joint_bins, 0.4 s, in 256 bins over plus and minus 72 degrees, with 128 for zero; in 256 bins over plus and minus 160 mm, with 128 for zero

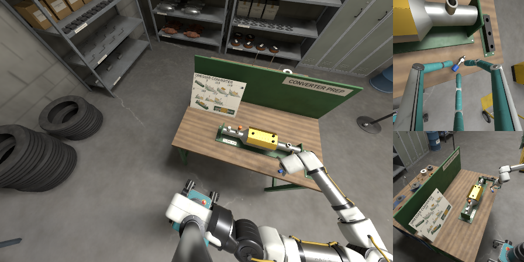R joints 127 75 -123 118 -114 85 -15, 509 -436 111, 34 -37 -87, -56 -82 13, 35, tips 0 -24 199, 21 12 200, -20 12 200. Torso joints 306. Base. Camera 95 16 991, 41 19 -89, 41 -91 -1

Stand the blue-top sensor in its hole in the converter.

122 131 127 129 118 123 112 51 128 128 128 128 128 128 128 128 128 126 128 128 128
